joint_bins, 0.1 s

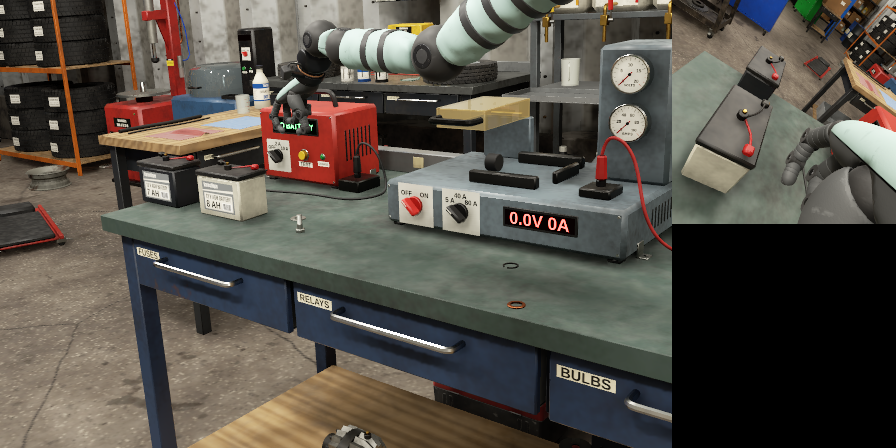R joints 7 53 48 6 -64 -2, 756 -97 192, 0 0 -100, 98 -20 0, 27, tips 16 18 108, 24 76 109, 5 43 74, -11 40 66, -27 38 60. Torso joints 425. Base. Camera -453 1091 475, 65 -71 -28, -75 -66 -6

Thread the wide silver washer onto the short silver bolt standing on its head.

128 128 128 128 128 128 72 128 128 128 128 128 128 128 128 128 128 128 128 128 128 128 120 128 128 128
